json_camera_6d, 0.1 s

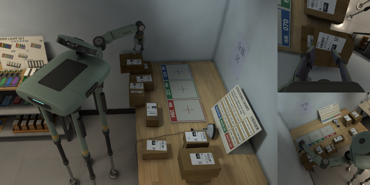R -5 -357 2111, -6 74 67, -95 15 -26, 52. Base. Camera 1438, -1 -73 -69
{"arm": {"position": [-0.005, -0.357, 2.111], "rotation": [0.290, 0.653, -0.699, -0.955, 0.148, -0.257], "gripper": 0.052}, "base": [0.000, 0.000, 0.000]}

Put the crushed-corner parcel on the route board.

{"arm": {"position": [-0.035, -0.357, 2.111], "rotation": [0.276, 0.642, -0.716, -0.956, 0.258, -0.138], "gripper": 0.088}, "base": [0.000, 0.000, 0.000]}
